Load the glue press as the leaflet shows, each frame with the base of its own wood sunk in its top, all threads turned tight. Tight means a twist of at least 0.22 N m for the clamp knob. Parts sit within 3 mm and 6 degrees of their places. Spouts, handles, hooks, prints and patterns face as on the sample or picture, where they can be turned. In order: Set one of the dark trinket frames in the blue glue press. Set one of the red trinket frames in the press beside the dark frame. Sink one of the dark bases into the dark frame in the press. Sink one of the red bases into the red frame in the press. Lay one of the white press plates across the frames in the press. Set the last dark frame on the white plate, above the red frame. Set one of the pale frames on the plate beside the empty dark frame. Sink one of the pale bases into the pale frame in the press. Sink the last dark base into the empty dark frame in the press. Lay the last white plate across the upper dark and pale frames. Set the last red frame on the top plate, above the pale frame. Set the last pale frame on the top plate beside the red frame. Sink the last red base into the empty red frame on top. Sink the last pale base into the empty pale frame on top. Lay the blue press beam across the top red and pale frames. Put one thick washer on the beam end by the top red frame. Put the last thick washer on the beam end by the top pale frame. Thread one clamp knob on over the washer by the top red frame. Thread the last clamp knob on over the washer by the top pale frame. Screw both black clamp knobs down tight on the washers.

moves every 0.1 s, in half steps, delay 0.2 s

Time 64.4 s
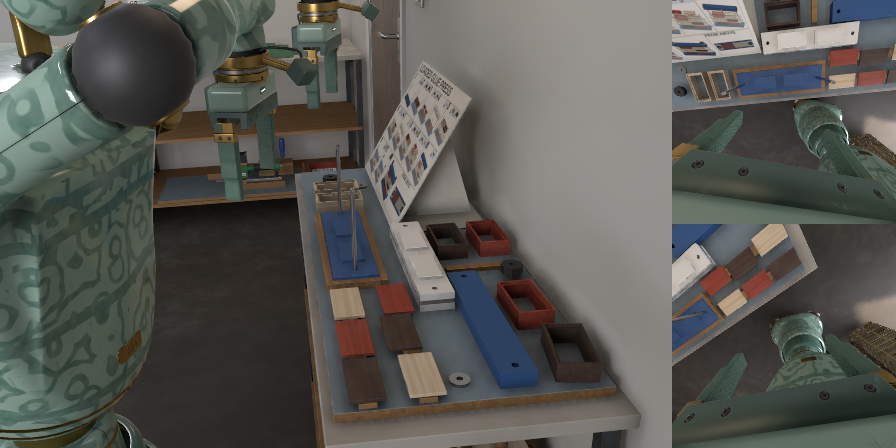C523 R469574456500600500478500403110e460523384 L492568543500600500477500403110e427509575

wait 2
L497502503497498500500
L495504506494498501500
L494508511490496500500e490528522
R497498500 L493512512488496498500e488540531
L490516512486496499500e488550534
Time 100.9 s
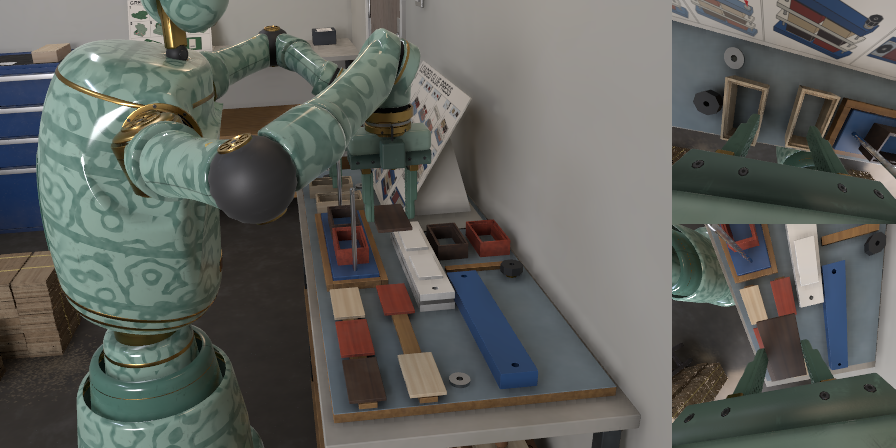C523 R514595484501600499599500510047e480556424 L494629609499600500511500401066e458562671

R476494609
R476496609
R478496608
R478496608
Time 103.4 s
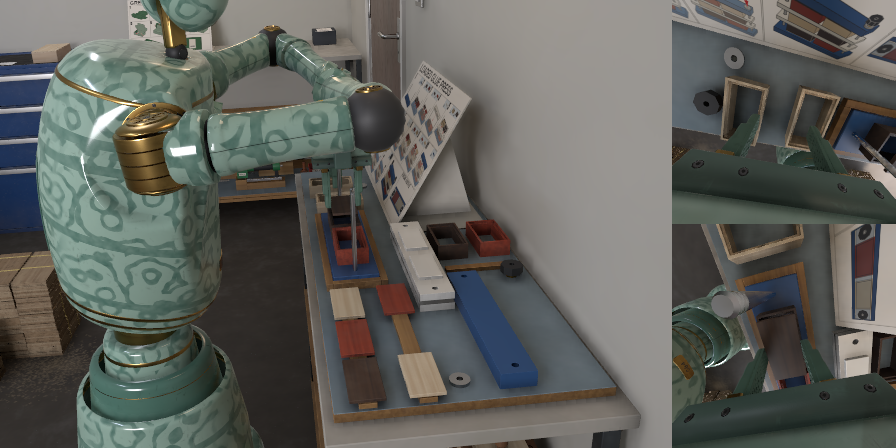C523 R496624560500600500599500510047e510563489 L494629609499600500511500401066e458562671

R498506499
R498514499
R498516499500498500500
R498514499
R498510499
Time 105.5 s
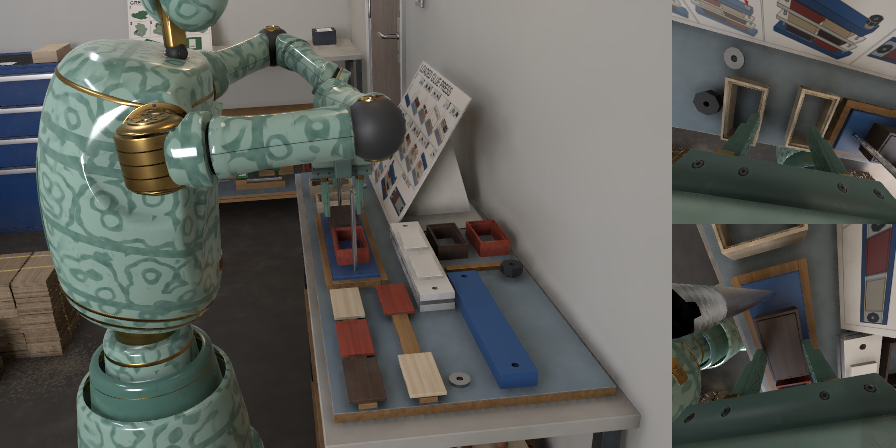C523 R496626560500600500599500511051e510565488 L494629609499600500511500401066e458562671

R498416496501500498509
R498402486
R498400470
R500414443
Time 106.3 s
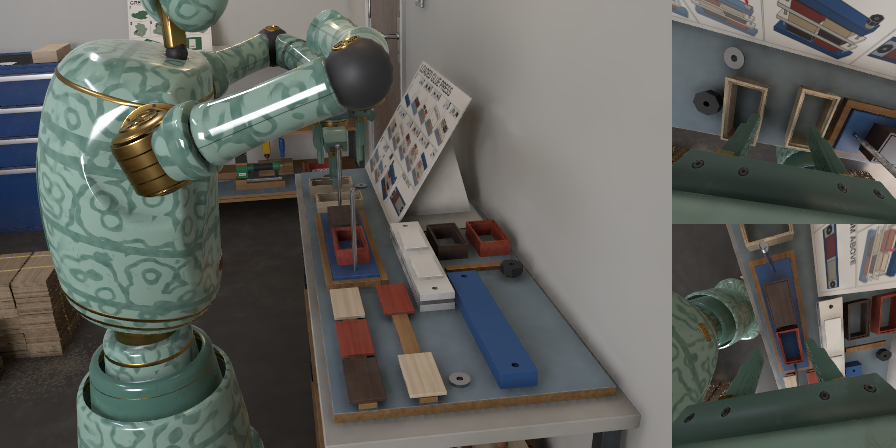C523 R497595540501600501599499511060e504544469 L494629609499600499511500401066e458562671

R501500388
R504502390
R502502389
R502500389
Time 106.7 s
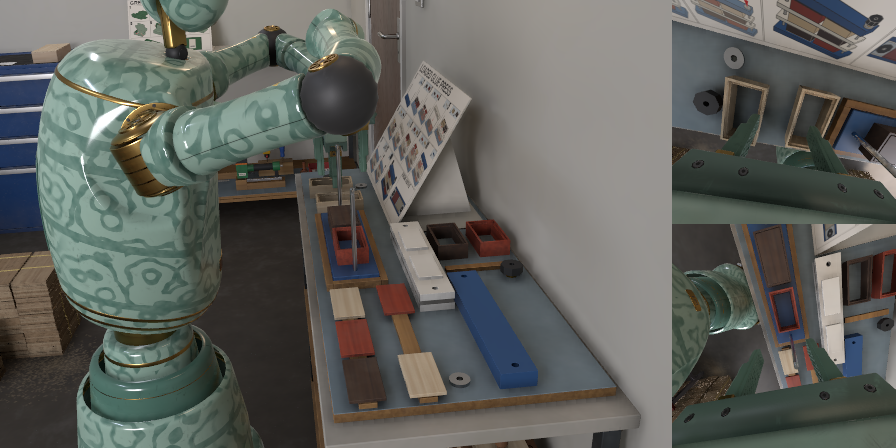C523 R498595518501600501599499511060e496547445 L494629609499600499511500401066e458562671

R503500387
R503502387
R502504389
R503506392
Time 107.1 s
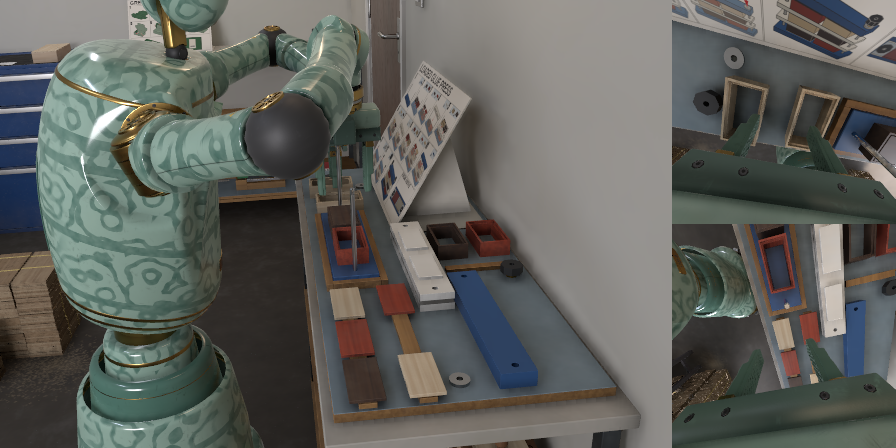C523 R499595494501600501599499511060e480553425 L494629609499600499511500401066e458562671

R504514393
R502534399
R503558410
R501580434
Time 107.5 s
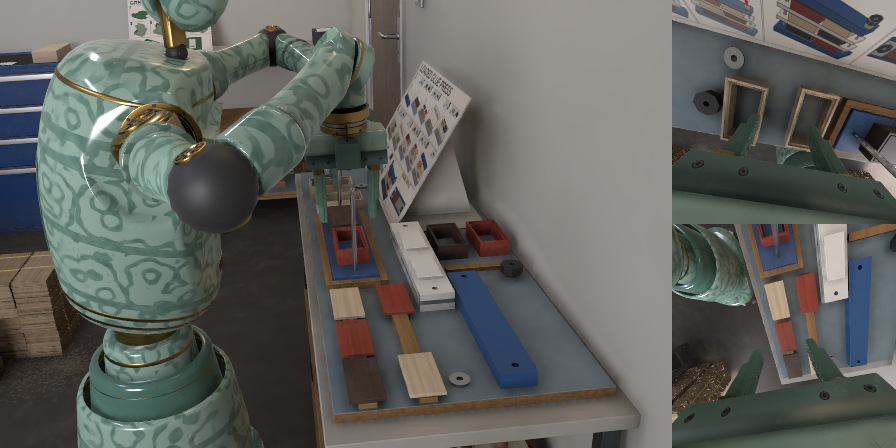C523 R500598472501600501599499511060e461563412 L494629609499600499511500401066e458562671

R501598457
R500604477497500500500
R499600492
R498582499
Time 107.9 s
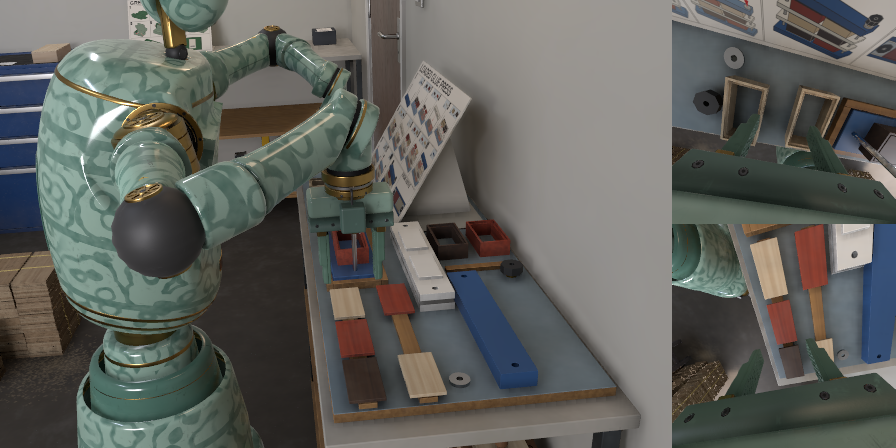C523 R500618462500600500599500511060e451570408 L494629609499600500511500401066e458562671

R498560499
R498536499
R498520499
R499510502
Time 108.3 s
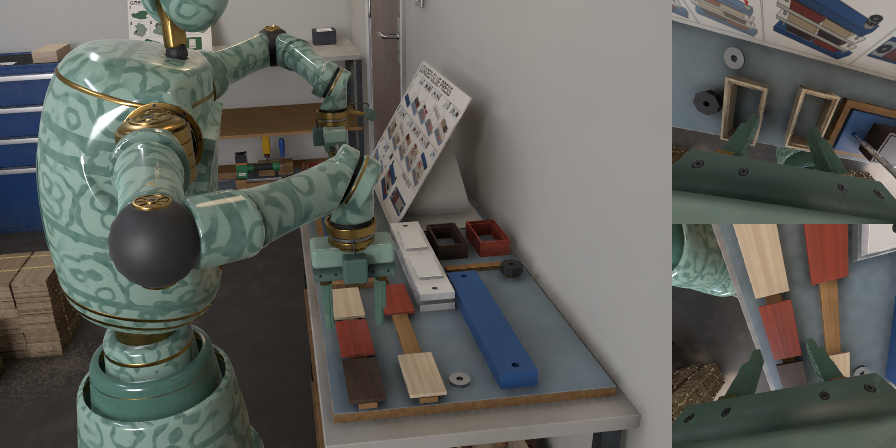C523 R500633461500600500599500511060e451572408 L494629609499600500511500401066e458562671

R499504502
R500502500
hold
hold
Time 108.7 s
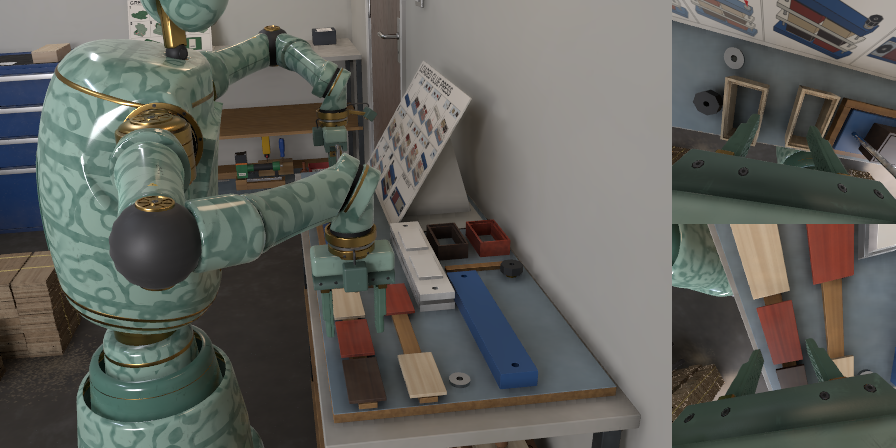C523 R500634461500600500599500511060e451572408 L494629609499600500511500401066e458562671

hold
R498512499500502500500
R498526499
R500522500
R500512500
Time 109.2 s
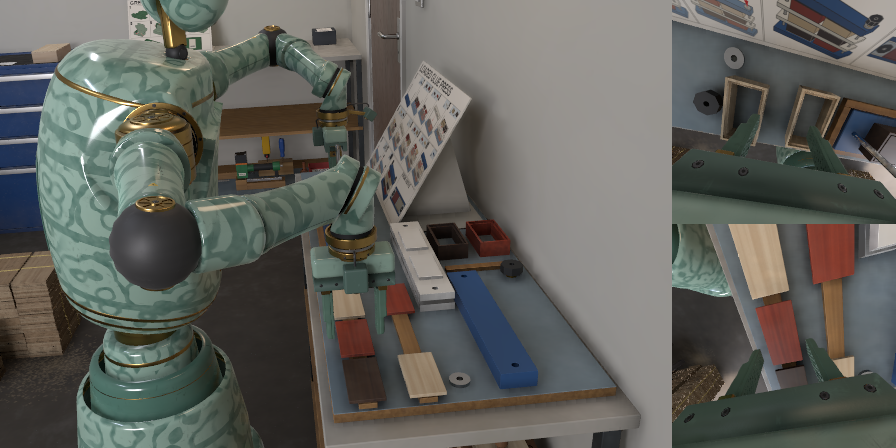C523 R500636461500600500599500510060e451572408 L494629609499600500511500401066e458562671

hold
R498502499
R498500499500500500480
hold
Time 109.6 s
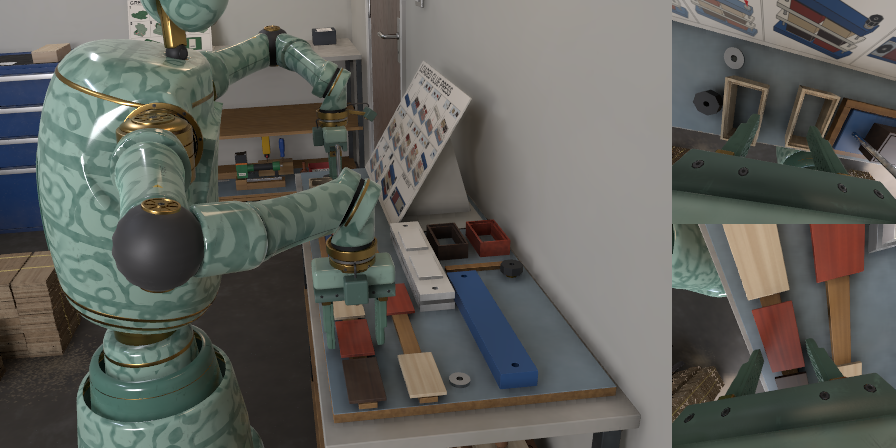C523 R500639461500600500599500510060e451573408 L494629609499600500511500401066e458562671

hold
hold
R500496500
R499484502
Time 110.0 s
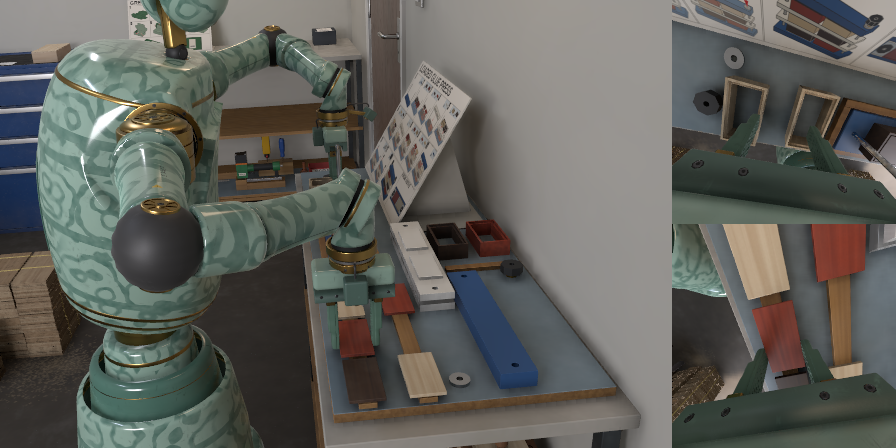C523 R500639461500600500599500510047e451573408 L494629609499600500511500401066e458562671

R499468502
R499440502
R499414504
R499400514
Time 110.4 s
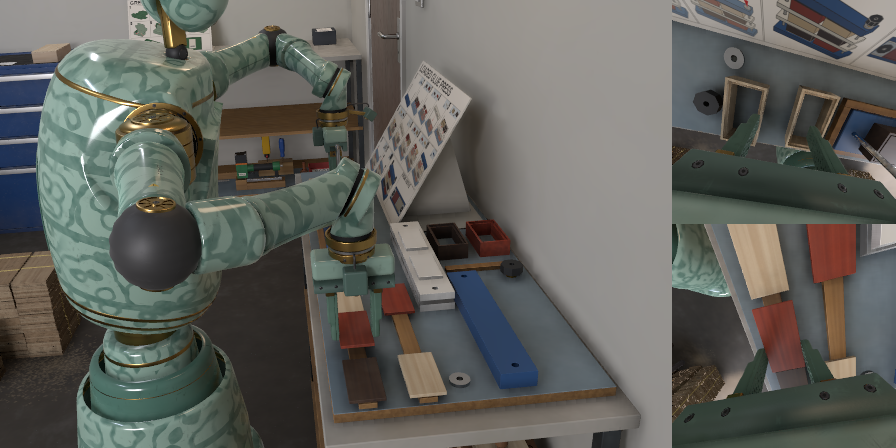C523 R500631461500600500599500510047e451572408 L494629609499600500511500401066e458562671

R499398527
R499402546
R500412564e570460525
R500428582e581448537
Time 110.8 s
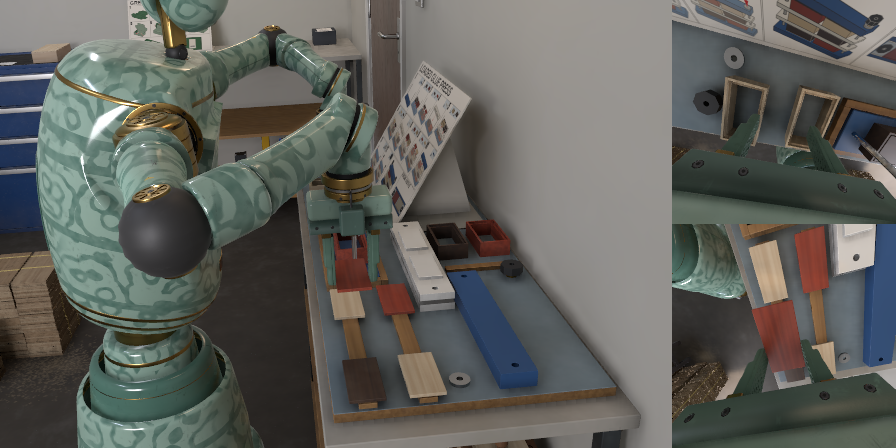C523 R500609467501600500599499510047e457568410 L494629609499600500511500401066e458562671

R499444594
R498454601
R498460604
R497462606
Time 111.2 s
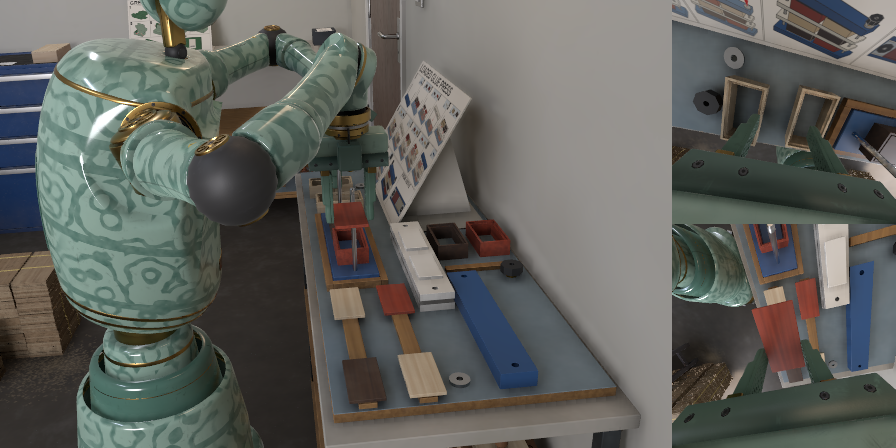C523 R500595489500600499599500510047e475556420 L494629609499600500511500401066e458562671

R497462608
R497468608
R499480607
R499512600
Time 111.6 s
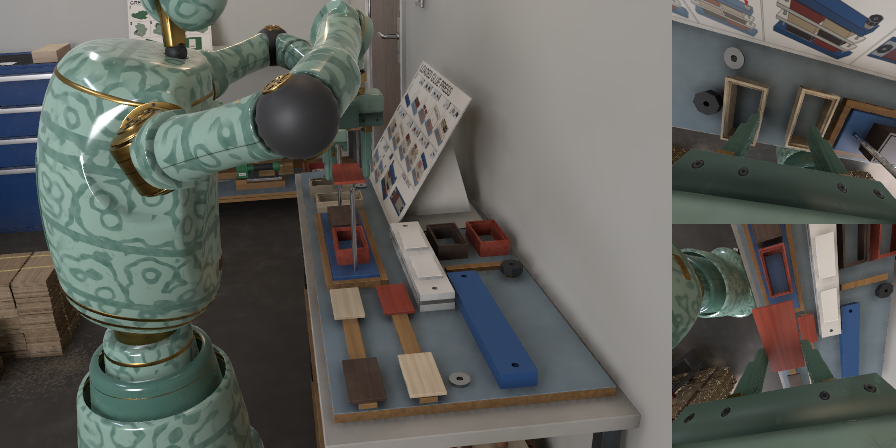C523 R500588513500600499599500510047e491545439 L494629609499600500511500401066e458562671

R499546587
R500578557
R501600527
R500608510
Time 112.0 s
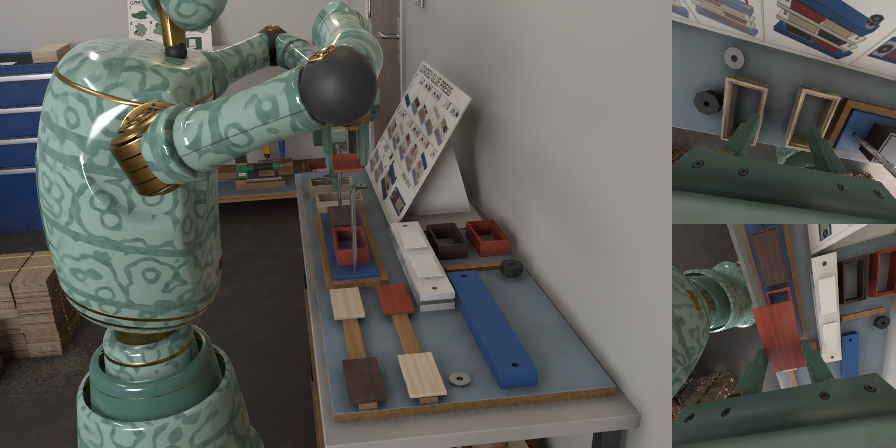C523 R499597528500600499599500510047e501546455 L494629609499600500511500401066e458562671

R499602502
R498580499
R498554499
R500532500
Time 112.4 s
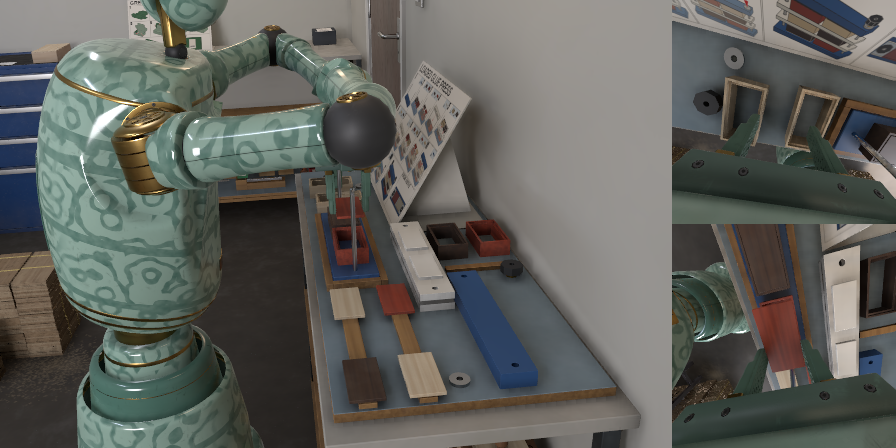C523 R499619529500600500599500510047e505561456 L494629609499600500511500401066e458562671

R500518500
R500508500
R498504499
R498502499
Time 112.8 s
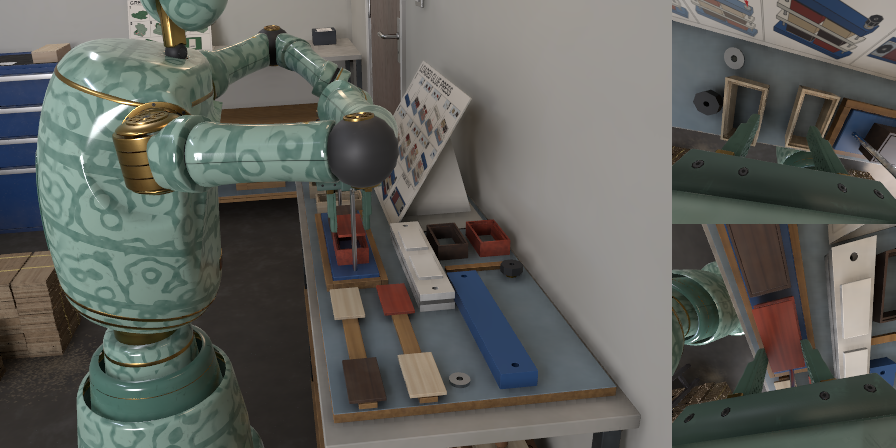C523 R500624529500600500599500510047e505565456 L494629609499600500511500401066e458562671

hold
hold
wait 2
R498512499
R498524499497502500500
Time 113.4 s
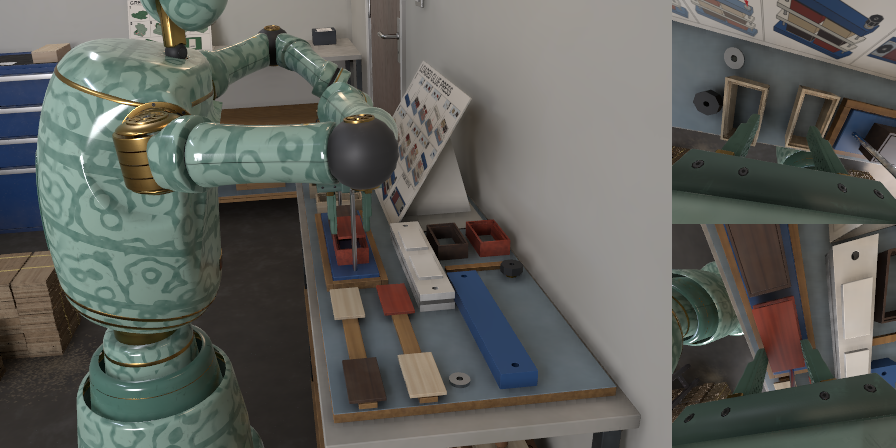C523 R499624529500600500599500510047e505565456 L494629609499600500511500401066e458562671

R500520497
R498510499500500500500
R498506499
hold
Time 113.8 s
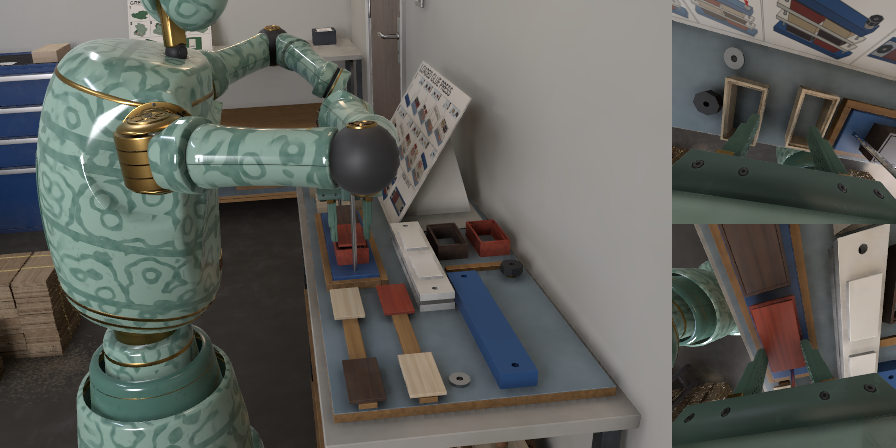C523 R499628529500600499600500510047e505568456 L494629609499600500511500401066e458562671

hold
R499498502500500500510
R500498500500500500504
R498500499
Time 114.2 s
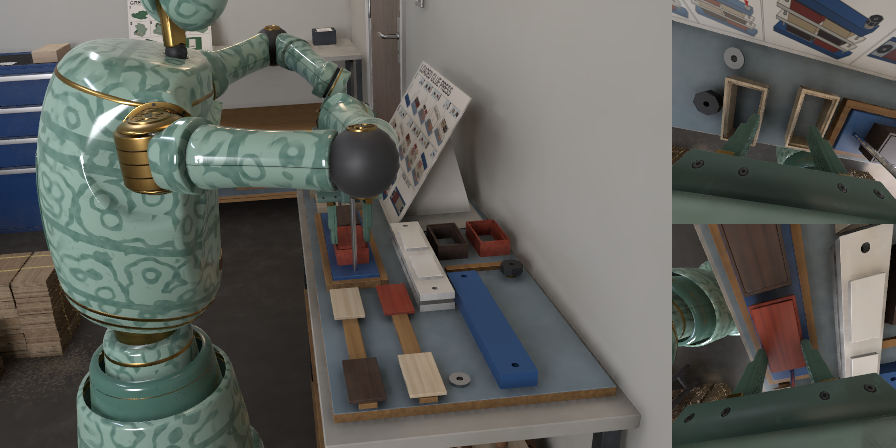C523 R499629529500600499600500510049e505568456 L494629609499600500511500401066e458562671

R498500499
hold
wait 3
R500486500
R502470501
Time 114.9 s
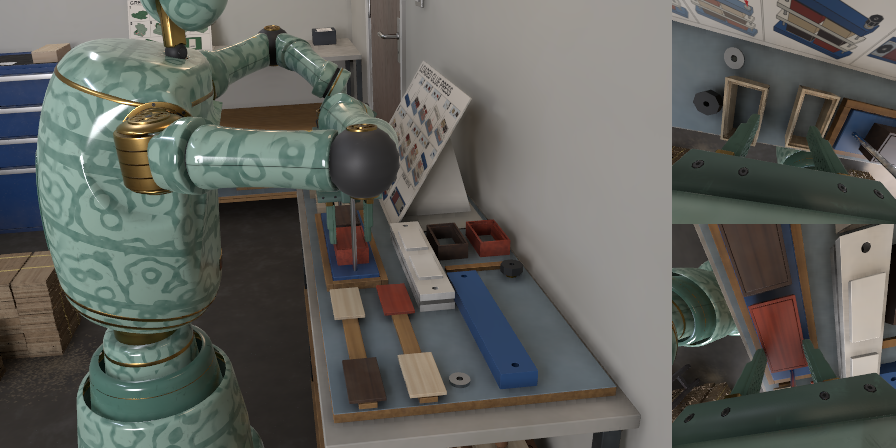C523 R499629528500600499600500510051e505568456 L494629609499600500511500401066e458562671

R513448497501500498500e497472495
R529434495501500498515
R558446488
R582466484500498500500
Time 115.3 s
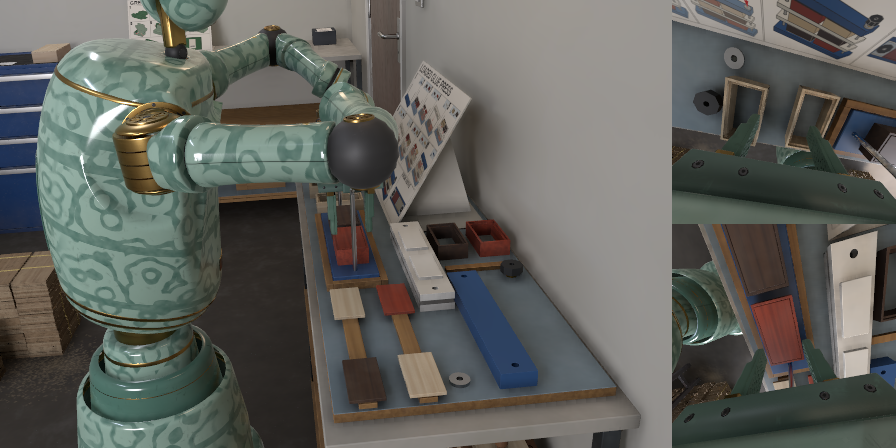C523 R502620528500600500600500510054e504562455 L494629609499600500511500401066e458562671

R595490481
R595512481
R574542485
R547562489
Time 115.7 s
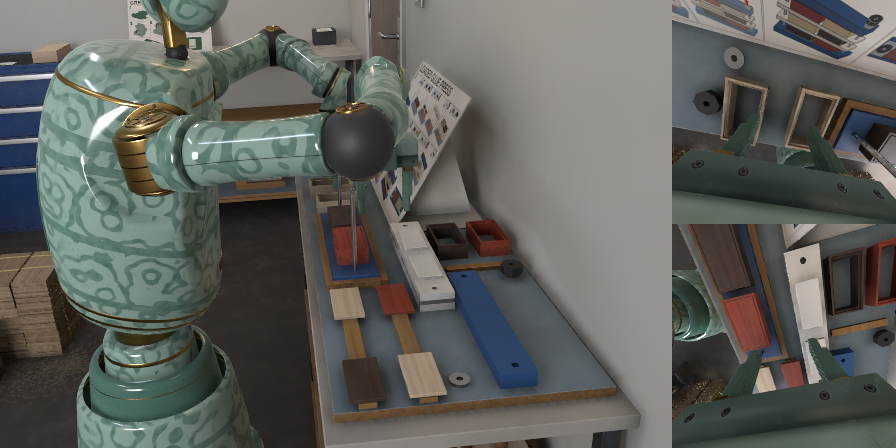C523 R520615525500600500599500510066e504563454 L494629609499600500511500401066e458562671

R522560495
R507542498
R500522500
hold
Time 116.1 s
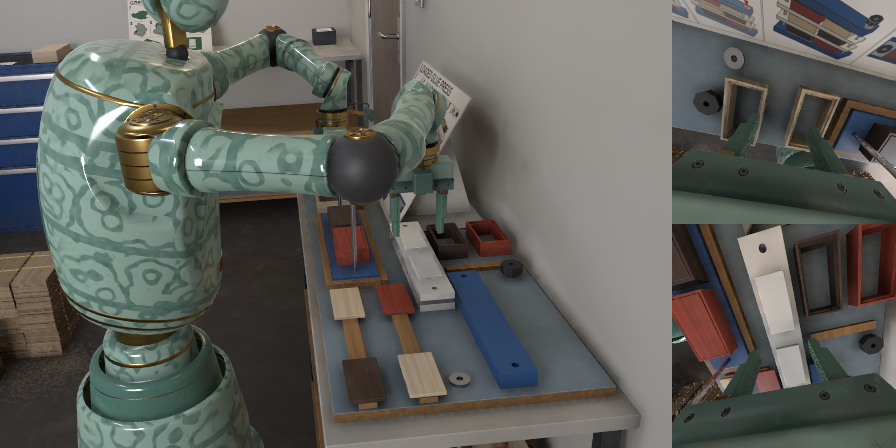C523 R529626523500600500599500510066e505571454 L494629609499600500511500401066e458562671

R497502500
hold
hold
hold
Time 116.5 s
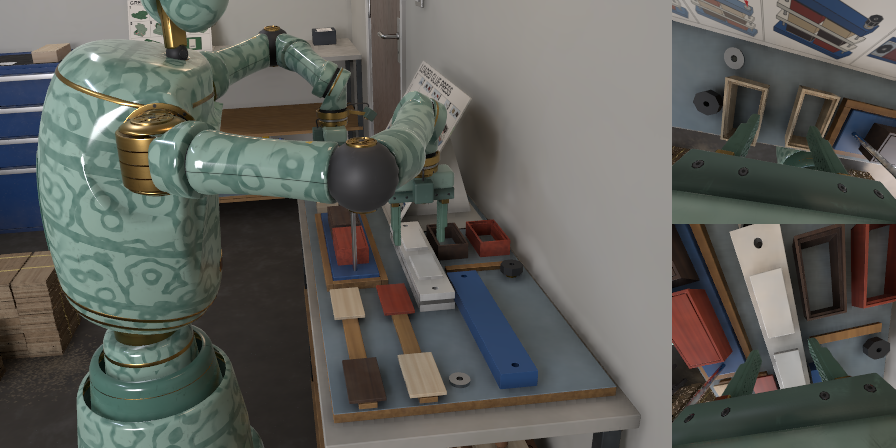C523 R529628523500600500599500511066e505572454 L494629609499600500511500401066e458562671

R499512502
R499524502
R500534500
R498536499
R498526499
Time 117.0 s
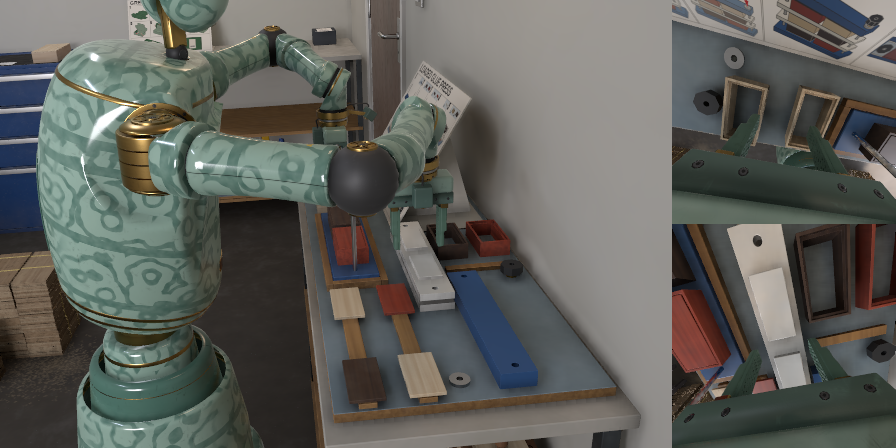C523 R529632524500600500599500510066e505575455 L494629609499600500511500401066e458562671

R500512500
hold
hold
R497498500500500500478
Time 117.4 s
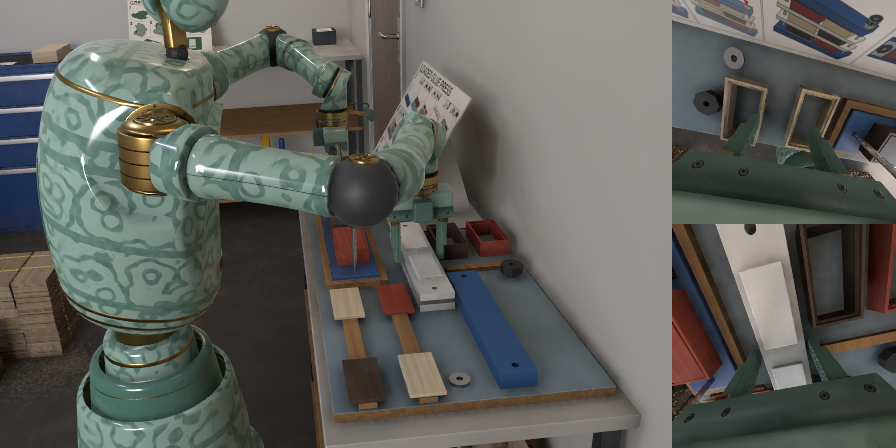C523 R529637523500600500599500510066e505578455 L494629609499600500511500401066e458562671

hold
hold
hold
R500496500
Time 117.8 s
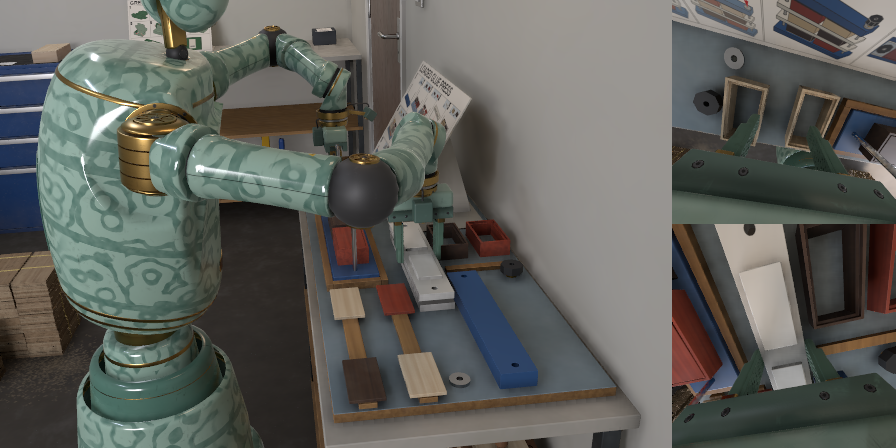C523 R529637524500600500599500511056e505578455 L494629609499600500511500401066e458562671

R500486500
R500468500
R497440500
R497416500
R493400505
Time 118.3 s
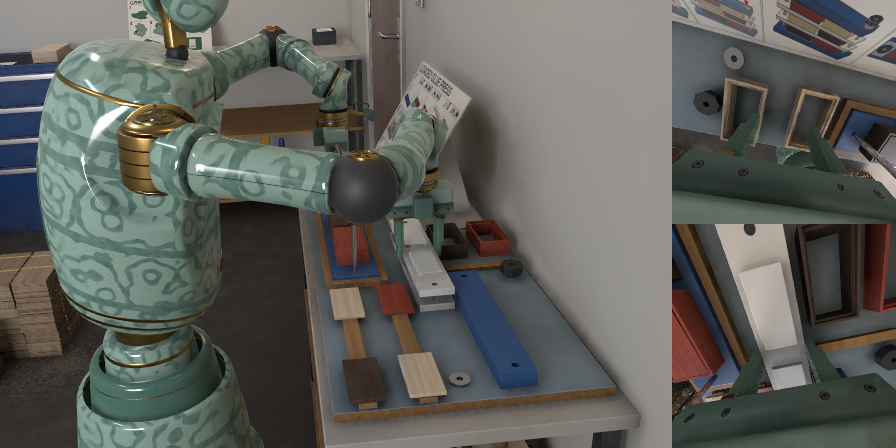C523 R529630523500600500599500510056e505573454 L494629609499600500511500401066e458562671

R487394510
R474398520
R461406530
R443420542
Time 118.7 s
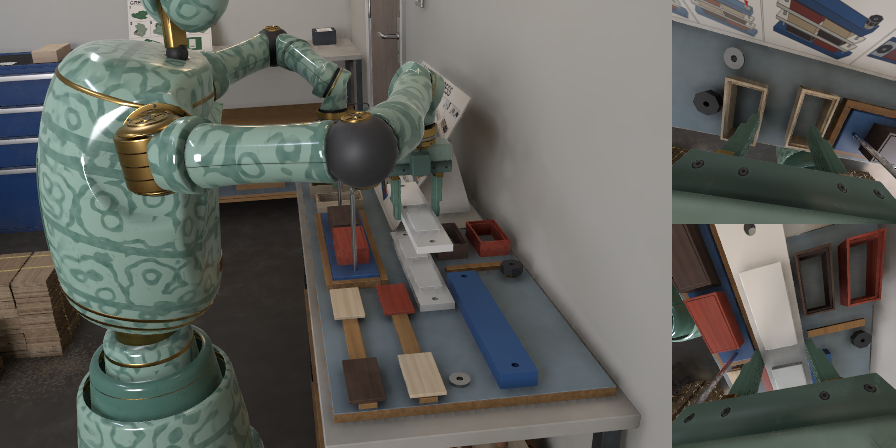C523 R527611525500600500599500510056e504558456 L494629609499600500511500401066e458562671

R431436550
R424450557e499456540
R420460558
R422472555
